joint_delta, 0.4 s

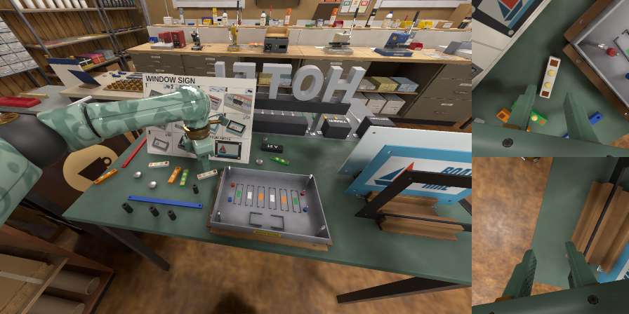R joints 112 112 -85 126 -133 133 -145, 277 -500 142, 0 0 -100, 93 36 0, 40. L joints 100 25 -91 88 124 -108 32, 542 105 68, 0 1 -100, -91 -41 0, 38. Torso joints 258. Base. Head 0 44. Camera 182 0 447, 72 0 -70, 0 -100 0

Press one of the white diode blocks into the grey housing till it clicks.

L488499501497483511494500 B500500500
